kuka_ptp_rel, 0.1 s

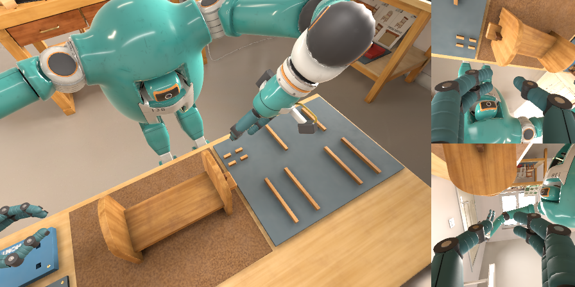R joints 71 95 -61 71 -1 99 -13, 454 -368 1020, -11 98 -18, -99 -10 3, 30, tips 0 -24 145, 12 23 147, -12 23 147. L joints 117 54 -58 76 -55 103 -15, 500 80 1083, -30 -38 -88, 32 -90 28, 30, tips 0 24 145, 12 -23 146, -12 -23 146. Torso joints 402. Base. Camera 742 -77 1445, -54 21 -81, 45 89 -8

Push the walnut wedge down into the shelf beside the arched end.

END
